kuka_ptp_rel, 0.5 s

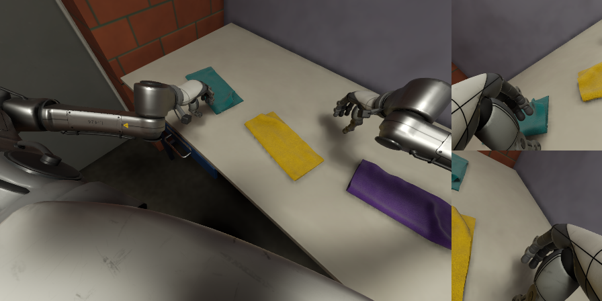R joints 53 60 -63 121 40 -61 57, 638 -174 957, 5 2 -100, 93 37 5, 50, tips 13 18 134, 25 84 136, 7 84 136, -11 84 131. L joints 22 76 -53 138 2 -54 79, 534 275 948, 30 -6 -95, -93 19 -31, 40, tips 14 -23 135, 25 -78 135, 6 -79 135, -11 -79 131. Torso joints 747. Base. Head 22 58. Camera 119 27 1431, 49 20 -85, 37 -93 0

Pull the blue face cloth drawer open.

R: PTP_REL {A1 1.50, A2 -1.30, A3 -1.68, A4 1.09, A5 3.30, A6 3.00, A7 -7.31}
R: GRIP(51.6)
R: SET_thumb({thumb_x 0.4, thumb_y -1.0, thumb_z 0.0})
R: SET_middle({middle_x 0.0, middle_y 1.0, middle_z 0.0})
R: SET_ring({ring_x 0.0, ring_y 1.2, ring_z 0.0})
L: PTP_REL {A1 -31.74, A2 7.52, A3 19.61, A4 -5.81, A5 -24.40, A6 23.59, A7 14.37}
L: GRIP(34.2)
L: SET_thumb({thumb_x 0.3, thumb_y -1.8, thumb_z 0.0})
L: SET_index({index_x 0.0, index_y 1.9, index_z 0.0})
L: SET_middle({middle_x 0.0, middle_y 1.8, middle_z 0.0})
L: SET_ring({ring_x 0.0, ring_y 2.8, ring_z 0.0})
